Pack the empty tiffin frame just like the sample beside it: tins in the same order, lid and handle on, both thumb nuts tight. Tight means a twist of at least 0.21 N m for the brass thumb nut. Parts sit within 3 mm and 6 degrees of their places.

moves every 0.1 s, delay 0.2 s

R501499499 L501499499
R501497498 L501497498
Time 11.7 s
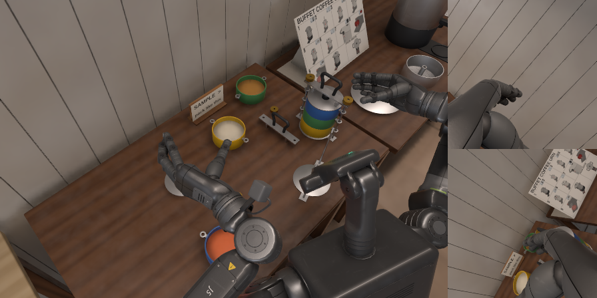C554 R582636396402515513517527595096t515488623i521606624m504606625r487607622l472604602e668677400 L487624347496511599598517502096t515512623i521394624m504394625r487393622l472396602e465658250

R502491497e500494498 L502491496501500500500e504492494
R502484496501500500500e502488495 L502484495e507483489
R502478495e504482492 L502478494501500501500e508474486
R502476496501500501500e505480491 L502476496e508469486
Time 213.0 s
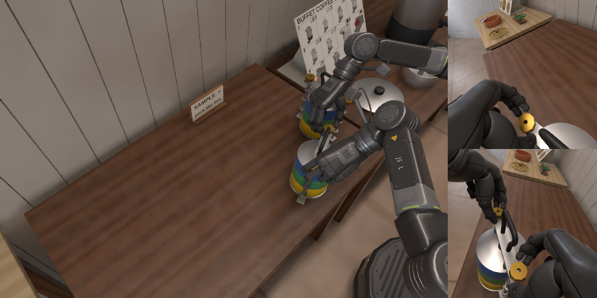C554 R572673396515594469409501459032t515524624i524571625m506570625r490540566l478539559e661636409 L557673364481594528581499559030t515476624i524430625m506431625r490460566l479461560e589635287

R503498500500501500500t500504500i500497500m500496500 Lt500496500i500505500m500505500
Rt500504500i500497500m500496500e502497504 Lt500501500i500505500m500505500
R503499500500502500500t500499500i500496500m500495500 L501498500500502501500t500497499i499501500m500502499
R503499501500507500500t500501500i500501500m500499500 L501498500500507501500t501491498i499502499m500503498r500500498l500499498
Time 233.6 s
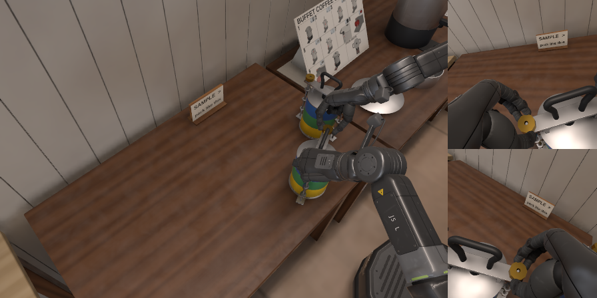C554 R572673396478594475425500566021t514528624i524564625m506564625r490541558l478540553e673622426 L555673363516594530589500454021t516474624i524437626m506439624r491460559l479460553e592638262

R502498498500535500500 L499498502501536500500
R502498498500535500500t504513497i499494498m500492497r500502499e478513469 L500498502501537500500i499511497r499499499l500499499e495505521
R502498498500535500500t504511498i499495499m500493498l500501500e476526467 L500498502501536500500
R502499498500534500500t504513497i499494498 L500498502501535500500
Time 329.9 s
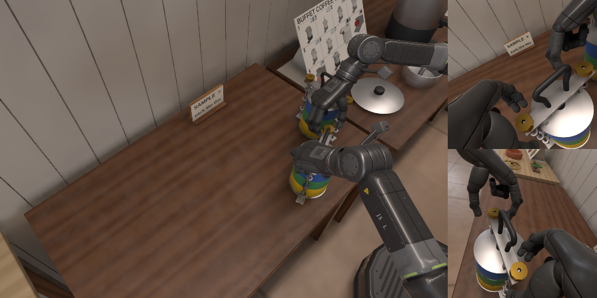C554 R572673396512594468406501466052t515513624i524580625m506580625r490540565l479539559e665637417 L556673364514598515574500432052t515487624i523420625m506420625r490459565l479460559e592635265

R507472507498502499500 L499475495501500499500e501489499
R510469512496506499500 L497471489502499496500
R515470517493510498500e516487523 L494470481505498493500
R518473522490513497500e521490528 L492470475507497490500
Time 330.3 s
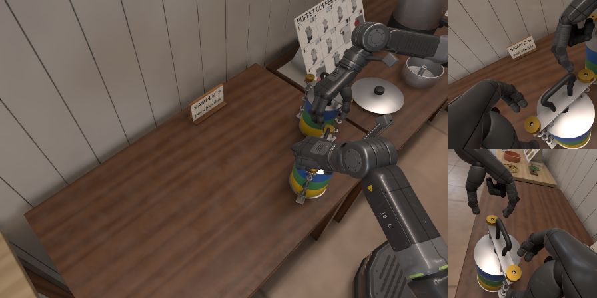C554 R574663399512593465405501470052t515513625i524580625m506580625r490540566l479539559e667632419 L555664362517597517574499433052t515487624i523420625m506420625r490460566l478461560e592631264

R519476523489515496500e522495528 L491472471509497487500
R519478522489515496500 L491475470509497486500
R519479522489515496500 L491478470509497487500
R517480519490513496500 L493480476508497489500
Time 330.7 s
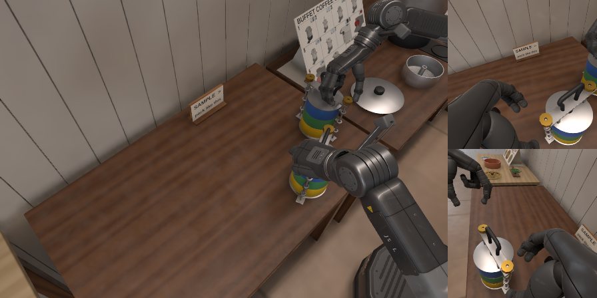C554 R580653408508586450401503490052t515513625i524580625m506580625r490540566l479539559e676629432 L551653350532590529576494436052t515487624i523420625m506420625r490460566l478461560e594631257

R514485516492511497500 L495485482506498492500
R510490510495507498500 L498491489503499495500
R506495505
L501498499
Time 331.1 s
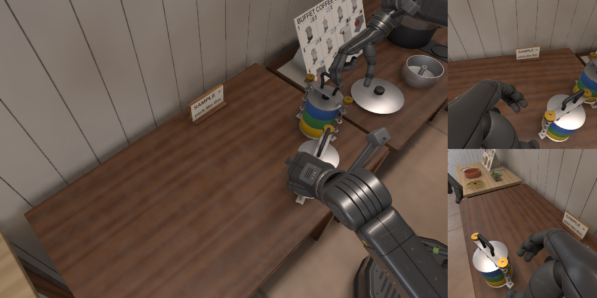C554 R585646414502579439400507505052t515513625i524580625m506580625r490540566l479539559e684629439 L549646343541583538577490437052t515487624i523420625m506420625r490460566l478461560e596632253

R501499500500500500500 L501499500500500500500
hold
hold
L502498501
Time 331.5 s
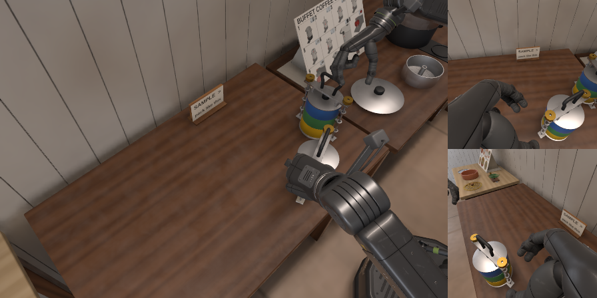C554 R586646414502579439400507506052t515513625i524580625m506580625r490540566l479539559e684628439 L549646342542582538577490437052t515487624i523420625m506420625r490460566l478461560e596632253

hold
hold
hold
hold
hold
